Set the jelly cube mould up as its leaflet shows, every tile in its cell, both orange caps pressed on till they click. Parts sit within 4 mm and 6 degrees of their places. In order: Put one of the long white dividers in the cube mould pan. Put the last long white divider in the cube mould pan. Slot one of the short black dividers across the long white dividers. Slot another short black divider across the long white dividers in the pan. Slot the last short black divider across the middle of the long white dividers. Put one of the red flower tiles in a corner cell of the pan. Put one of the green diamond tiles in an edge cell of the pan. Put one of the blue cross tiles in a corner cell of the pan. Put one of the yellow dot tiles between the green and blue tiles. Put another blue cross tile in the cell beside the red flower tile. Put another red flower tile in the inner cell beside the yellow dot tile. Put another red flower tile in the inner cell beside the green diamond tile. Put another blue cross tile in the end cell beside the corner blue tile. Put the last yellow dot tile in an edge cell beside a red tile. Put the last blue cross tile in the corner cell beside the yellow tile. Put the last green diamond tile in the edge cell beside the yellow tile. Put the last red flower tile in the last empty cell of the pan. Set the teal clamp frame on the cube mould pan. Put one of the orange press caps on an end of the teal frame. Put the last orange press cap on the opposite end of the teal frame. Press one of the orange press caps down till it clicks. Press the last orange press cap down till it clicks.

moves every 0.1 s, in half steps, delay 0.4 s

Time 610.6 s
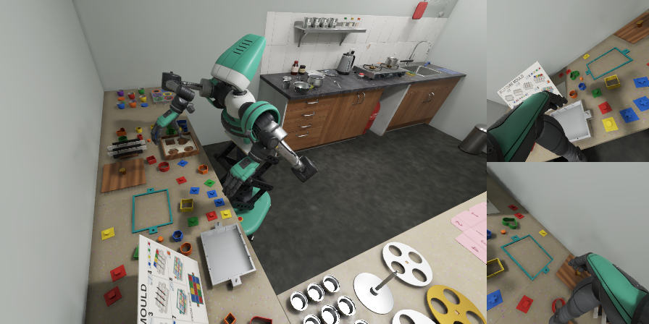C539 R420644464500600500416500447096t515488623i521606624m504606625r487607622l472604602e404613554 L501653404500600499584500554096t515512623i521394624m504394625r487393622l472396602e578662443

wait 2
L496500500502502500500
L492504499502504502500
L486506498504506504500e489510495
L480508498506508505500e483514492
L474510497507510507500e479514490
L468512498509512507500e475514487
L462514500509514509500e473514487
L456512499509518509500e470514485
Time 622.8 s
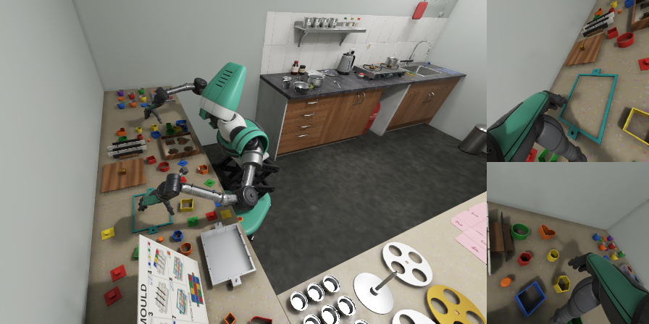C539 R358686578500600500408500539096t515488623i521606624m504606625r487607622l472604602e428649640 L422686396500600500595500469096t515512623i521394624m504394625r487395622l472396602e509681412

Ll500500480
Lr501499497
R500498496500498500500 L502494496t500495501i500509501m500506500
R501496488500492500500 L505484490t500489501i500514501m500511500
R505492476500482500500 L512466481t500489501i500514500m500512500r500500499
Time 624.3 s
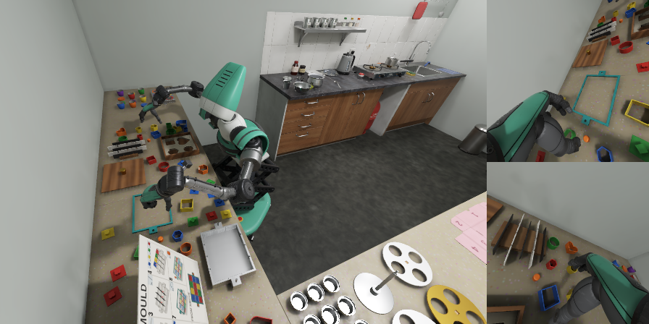C539 R361680562500600500400500498096t515488623i521606624m504606625r487607622l472604602e421655637 L429666384500600501595500469046t515484624i524426625m506422625r490460566l478461560e504669411

R507480451500464500500 Lt500499499i500503499m500502499
R507484456500468500500 Lt501491497i499507498m499506498r500500498l501499498
R505490470498478500500 Lt500497500i499500500m500501500r499500500l500500499
R504494484498488500500 Lt500493499i499502500m500503499l500500499
R503496494500496500500 Lt501488497i499505499m500505498r500500498l500500498
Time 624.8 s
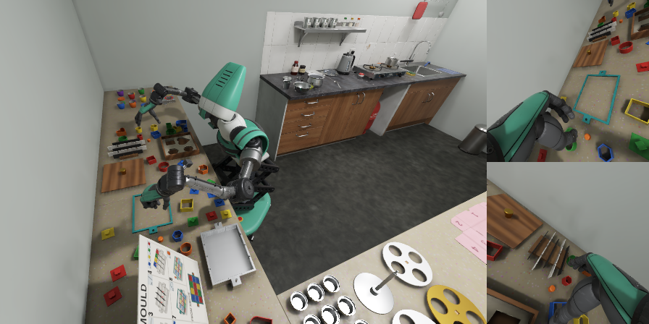C539 R363675548500600500407500462096t515488623i521606624m504606625r487607622l472604602e411664630 L430665384500600500595500469017t515470624i524439626m506439626r490460566l478461560e504668411

Lt500503501i501498501m500499501r500500501l500500501
Lt499504502i501496501
R500500502 Lr500500502
hold
Lt500501500l501500500
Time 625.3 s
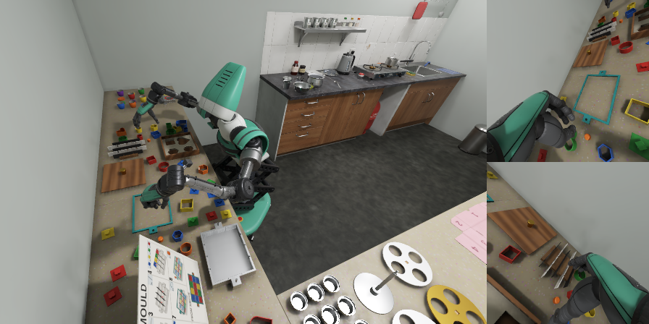C539 R364672540500600500416500446096t515488623i521606624m504606625r487607622l472604602e405669623 L430665384500600500595500469003t516462623i523444625m506443624r490460565l478461559e504668411

hold
R500498502
hold
hold
hold
B500499497
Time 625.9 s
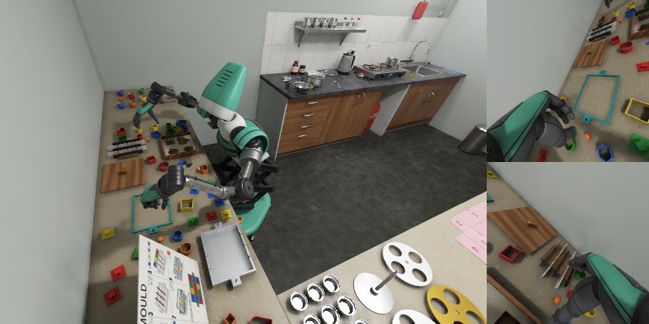C539 R364673540500600500416500446096t515488623i521606624m504606625r487607622l472604602e405669623 L430665384500600500595500469011t515466624i524440626m506441626r490460566l479461560e504668411

B499496490
B497491478
B495485466
B494481456
B493478447
B492475439
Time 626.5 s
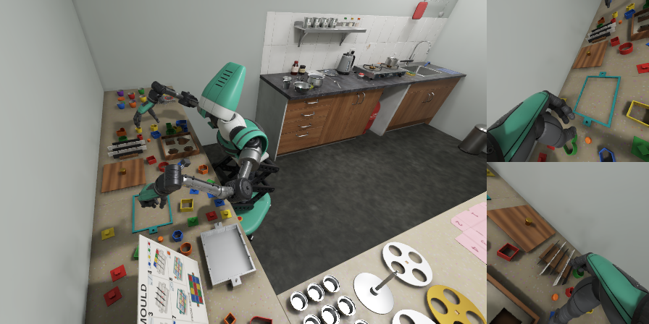C539 R364672544500600501415500448096t515488623i521606624m504606625r487607622l472604602e406669626 L426666386500600501594500467011t515466624i524440626m506441626r490460566l479461560e502668411

R502500500 B490472433
B489470428
B489468424
B489468423
B489468423
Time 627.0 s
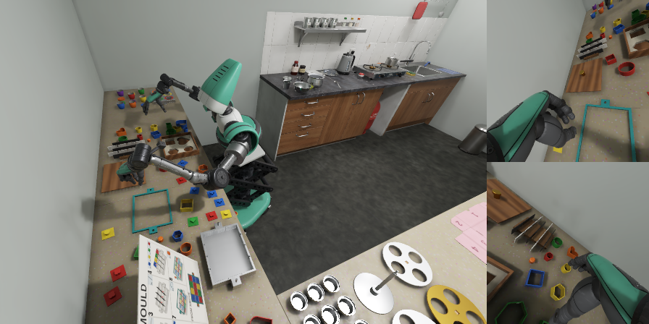C539 R364672585500600501406500466096t515488623i521606624m504606625r487607622l472604602e419669654 L395666418500600501586500449011t515466624i524440626m506441626r490460566l479461560e477668426

B489470425
B490471430
B491473436
B492476443
B493480451
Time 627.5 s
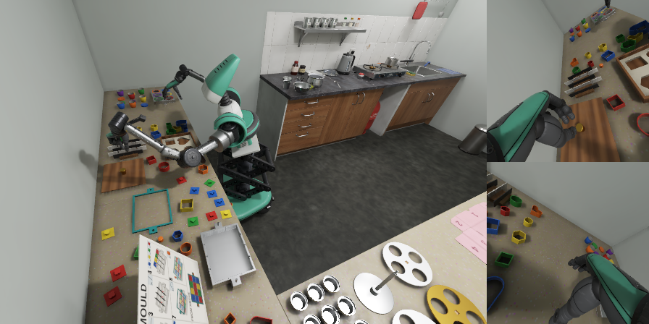C539 R380673644500600500400500494096t515488623i521606624m504606625r487607622l472604602e452669694 L361665475500600500568500426011t515466624i524440626m506441626r490460566l479461560e442668459

B495484461
B497488472
B498493484
hold
hold
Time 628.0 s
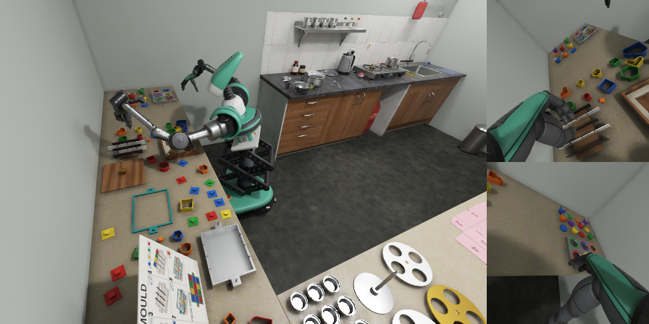C539 R403673684500600500401500516096t515488623i521606624m504606625r487607622l472604602e486669718 L347665524500600500550500413011t515466624i524440626m506441626r490460566l479461560e422668492

hold
hold
hold
hold
hold
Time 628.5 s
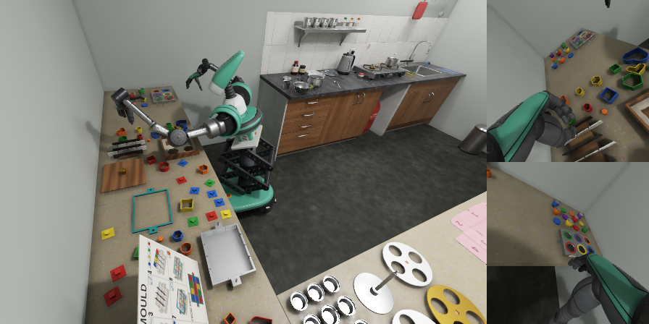C539 R408672691500600500402500520096t515488623i521606624m504606625r487607622l472604602e495669722 L346665532500600500547500411011t515466624i524440626m506441626r490460566l479461560e418668500

L495510491
L488524485502500500500
L475544471504500502500
L464562458504502502500
L459572451504502502500
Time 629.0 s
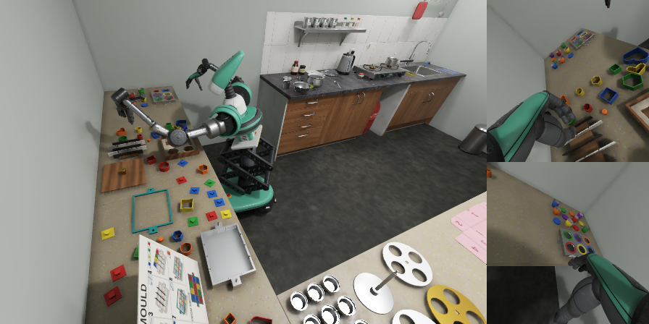C539 R408672691500600500402500520096t515488623i521606624m504606625r487607622l472604602e495669722 L346665532500600500546500411011t515466624i524440626m506441626r490460566l479461560e418668500

L459576451506502503500
L459582453506502503500
L463582456504502504500
L471562467
L482540478502500502500
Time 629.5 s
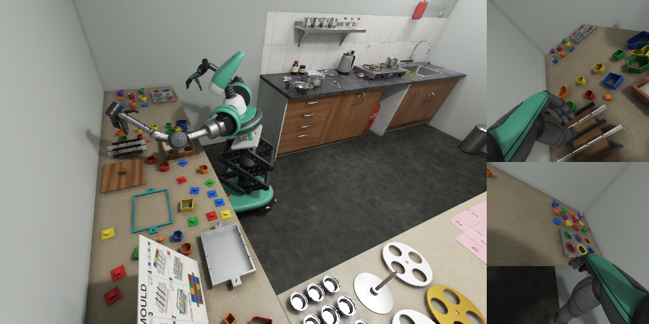C539 R408673691500600500402500520096t515488623i521606624m504606625r487607622l472604602e495669722 L337681522499600504545504411011t515466624i524440626m506441626r490460566l479461560e419671500

L493518491
L498504498
hold
hold
hold
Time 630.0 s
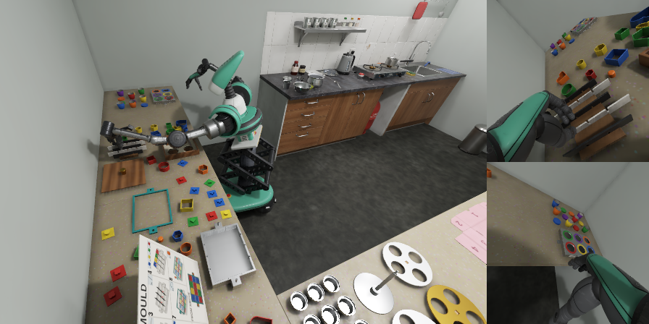C539 R408673691500600500402500520096t515488623i521606624m504606625r487607622l472604602e495669722 L330698513497600507544508411011t515466624i524440626m506441626r490460566l479461560e417672503

hold
L508512499
L514526498
L510530499
L504526498
L502516500
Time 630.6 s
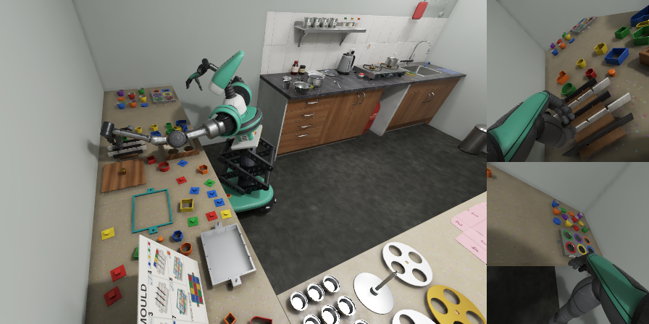C539 R408673691500600500402500520096t515488623i521606624m504606625r487607622l472604602e495669722 L330698513497600507544508411011t515466624i524440626m506441626r490460566l479461560e416672503

hold
hold
L500498500t500497500i500504500m500503500
Lt500495500i500506500m500506500
Lt500495500i500506500
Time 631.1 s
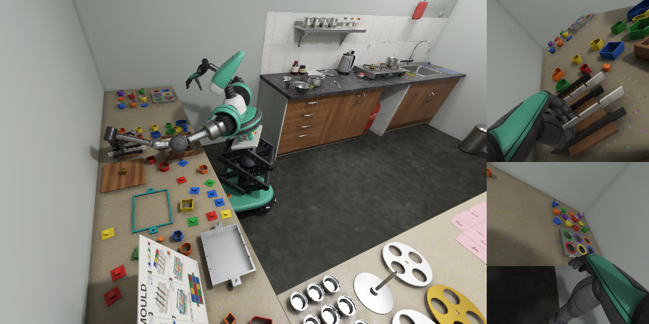C539 R408673691500600500402500520096t515488623i521606624m504606625r487607622l472604602e495669722 L331704513497600507544508411011t515466624i524440626m506441626r490460566l479461560e419678501

Lt500495500i500506500m500506500
Lt500495500i500505500m500504500
Lt500496499i499503499m500502499
Lt501490496i498505497m499505497r500500498l500500498
Lt502483493i497508496m499508495r500500497
L500500500t502483493l501500497
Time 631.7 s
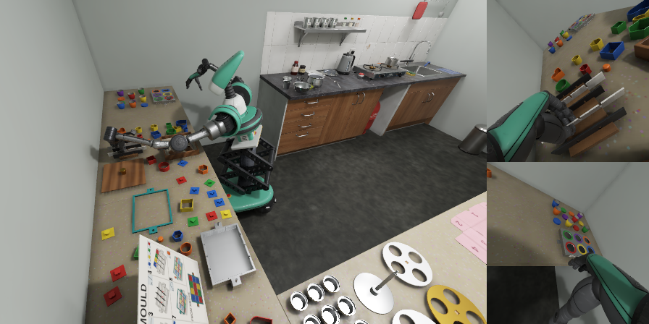C539 R408673691500600500402500520096t515488623i521606624m504606625r487607622l472604602e495669722 L331704513497600507544508411001t515462625i524446626m506446626r490460566l479461560e419678501

Lt502483493i498510496m500509495r500500497l501499497
Rr500499500 Lt502484494r500500497
Ri501500500m501500500r500480501l501492504 Ll500500498
Ri502500500m502500500r501448487l503463506 Lr500500497l500500498
Rr502437457l507439486
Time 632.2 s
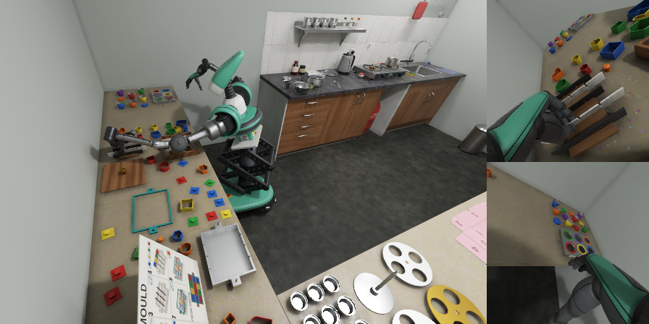C539 R408673691500600500402500520096t515488623i521606624m504606625r487607622l472604602e495669722 L331705513497600507544508411000t515460624i523447626m506447626r490460563l479461557e419678501

Ri502500500r502456447l507444457 Lr500499497l500499498
Rr502484459l505472452
Rr501498486l501496471
Rr500500498l500501493 Lr500499498l500499498
R502500502t500502501i500494501m500497500r500500497l500500497 L500496500
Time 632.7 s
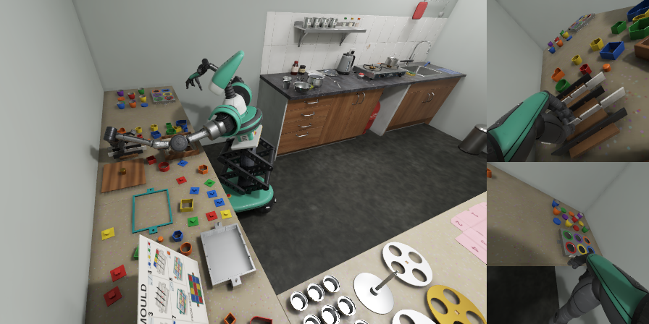C539 R408673691500600500402500520096t515488623i523606624m506606625r489546596l475553601e495669722 L331704513497600507544508411000t515460624i524447625m507447625r490460559l479460554e419678501

R507500509500504500500t500508501i500489501m500492500l500500498 L500482500
R514502520500512500500t500511501i500486501m500488500 L502464502i498509497r499499499l500499499
R524506541502522500500t500512501i500488500m500488500 L504440515
R534510556502528500500t500512500i500489500m500488500 L507428531498498500500
R539512565502534500500t500512500i500489500m500488500 L512436560498496500500e500492498
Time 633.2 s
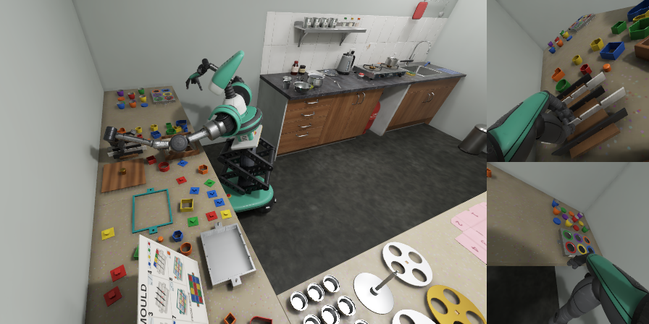C539 R408673691500600500402500520096t515489623i524602625m506605625r490540568l479539561e495669722 L331704513497600507544508411000t515460624i524447625m507447625r490459557l478459551e419678501

R541512569502536502500t500512500i500488500m500488500 L515452584498494498500e502506498
R542512571502536502500t500512500i500488500m500488500 L516466596498494498500
R543512569502536500500t500511500i500488500m501488500 L517470602498494498500
R541510569502536500500t500510500i500487500m501488500 L517466602498494500500
R541512569502536500500t500509500i500487500m500488500 L517468602498494500500
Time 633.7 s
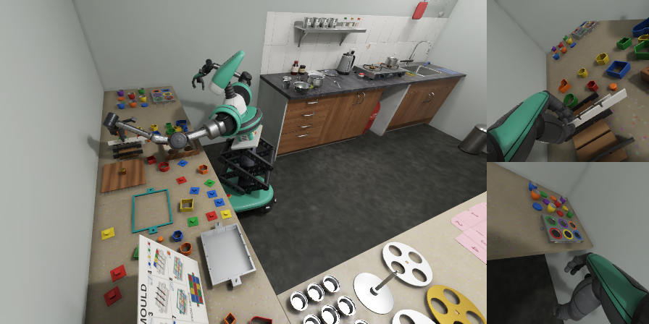C539 R416675705500600501410500544062t515507624i524582626m506586625r490540566l479539560e511658722 L333688523497600506546507412000t515460624i524448626m507447625r490458556l478458551e418674501

R541512571502536500500t500510500i500494500m500488500 L517468602500492498500
R541512571502536500500t500510500i500495500m500495500 L517468602500492498500
R541512569502538500500t500510500m500495500 L517466602498494500500
R543512569502538500500t500505499i499494499m500496499r500500499l500500499e515490490 L517466602498494500500
R543512569504536500500t500501500i500499500m500497500r500501500l501500500 L517466602498494500500
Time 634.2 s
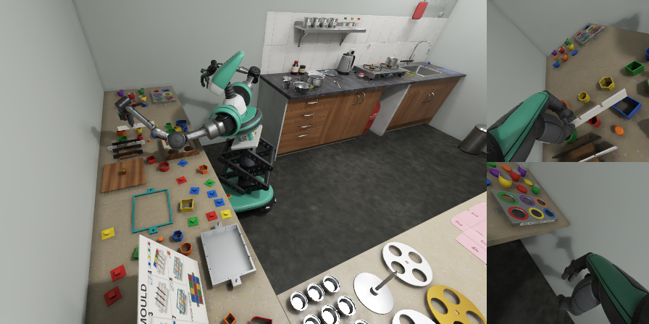C539 R427679724500600502430498572027t515523625i524563626m506567625r490540566l479539560e528645715 L337680551498600503552504414000t515460624i524448626m507447625r490458556l478458551e416676506

R541510569504536500500t500503499i500498499m500498499l501500500 L517468602498494500500
R541512571502536498500t500501500i500502500m500500501l500500501 L517468602498494498500
R539512569502536498500i500501500 L517468602498494498500
R541512569502536500500 L515468598500492500500e487466559
R541512569504536500500m500500499 L514470590500494500500
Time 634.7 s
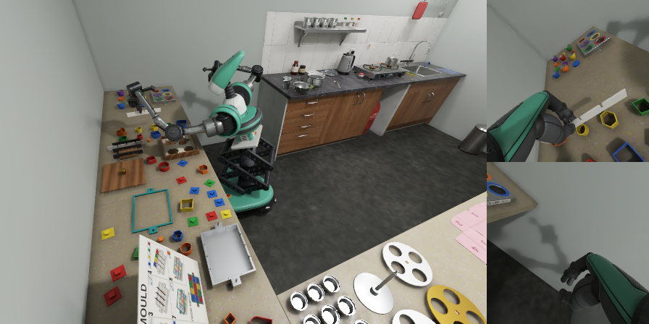C539 R439682743500600504459497591012t515532624i523558625m506560625r490540566l479539559e534641711 L341671579499600502557502418000t515460624i524448626m507447625r490458556l478458551e410673518

R541512569504536500500m500500499 L513476566500496500500
R541512569502536500500r500499500 L507484543
R541510569502536500500 L502494518500498502500
R539512569504536500500 L502498504t503483493r500499500
R539512569504536500500l500500499
